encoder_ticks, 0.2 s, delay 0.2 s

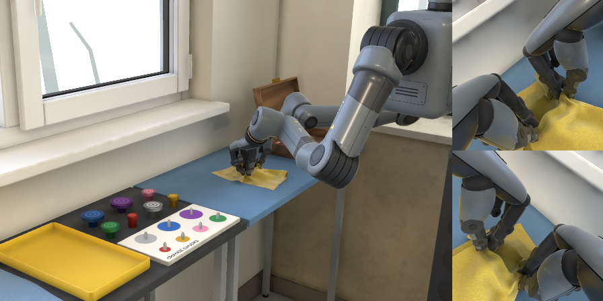R joints 28 16 -56 92 14 -56 42, 532 93 30, -4 15 -99, 88 48 4, 0, tips 15 39 123, 24 52 125, 6 44 121, -13 40 61. L joints -1 35 -31 114 11 -56 41, 512 168 32, 3 -15 -99, -99 9 -5, 0, tips 16 -38 124, 24 -51 125, 6 -51 123, -13 -41 58. Torso joints 659. Base. Camera -543 1459 618, 63 -71 -30, -74 -67 3
2365,2231,1406,3091,2209,1412,2520,0,15,39,123,24,52,125,6,44,121,-13,40,61,2037,2451,1691,3351,2178,1410,2514,0,16,-38,124,24,-51,125,6,-51,123,-13,-41,58,659,0,0,2048

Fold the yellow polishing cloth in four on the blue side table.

2365,2236,1415,3118,2207,1391,2525,0,19,59,116,23,37,119,6,42,119,-13,41,57,2039,2457,1698,3376,2177,1387,2519,0,23,-79,101,22,-27,113,6,-34,113,-13,-43,57,659,0,0,2048
